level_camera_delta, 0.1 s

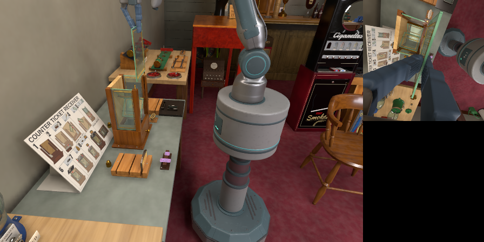R -193 162 1036, 2 100 0, 100 -2 -8, 3. Base. Camera 743, 1 52 85, 100 -2 0

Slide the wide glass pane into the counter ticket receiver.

R499503500500500500497 B500500500
